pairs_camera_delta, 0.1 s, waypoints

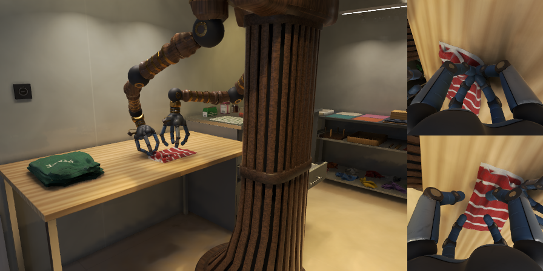R -170 44 1691, -3 97 22, -32 -22 92, 72, tips 0 -46 179, 46 0 179, 0 46 178, -46 0 179. L -317 107 1758, 38 92 -11, -92 36 -18, 6, tips 0 14 173, 11 1 171, -2 -11 171, -10 0 171. Base. Camera 1319, 0 -98 -22

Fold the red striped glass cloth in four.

R: position x=-10 y=+6 z=-3 rotation rx=+0.1 ry=-1.6 rz=+0.5 grip=+1 thumb thumb_x=+0 thumb_y=+0 thumb_z=+0 index index_x=+0 index_y=+0 index_z=-1 middle middle_x=+0 middle_y=+0 middle_z=+0 ring ring_x=+0 ring_y=+0 ring_z=+0 | L: position x=+1 y=+1 z=+0 rotation rx=-1.4 ry=-0.1 rz=-0.9 grip=-6 thumb thumb_x=+0 thumb_y=-19 thumb_z=-13 index index_x=-27 index_y=-1 index_z=-20 middle middle_x=+2 middle_y=+28 middle_z=-21 ring ring_x=+25 ring_y=+0 ring_z=-20 | base forward=+0 left=+0 turn_left=+0.0
